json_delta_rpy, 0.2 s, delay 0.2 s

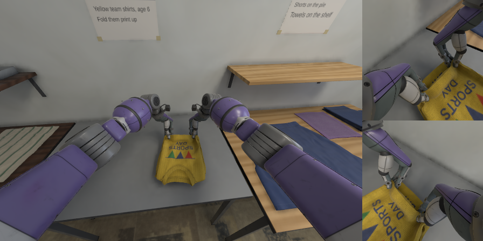R 617 -62 96, -48 13 -87, 84 34 -42, 1, tips 15 34 125, 21 49 125, 3 49 127, -13 47 121. L 615 61 95, -49 -14 -86, -84 33 42, 3, tips 15 -34 125, 22 -52 126, 3 -51 126, -13 -47 122. Base. Head 0 40. Camera 164 0 582, 77 0 -64, 0 -100 0

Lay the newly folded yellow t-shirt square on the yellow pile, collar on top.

{"right": {"position": {"x": 0.1, "y": -0.5, "z": -0.1}, "grip": 0.00}, "left": {"position": {"x": 0.1, "y": -0.4, "z": -0.1}, "grip": 0.00}}
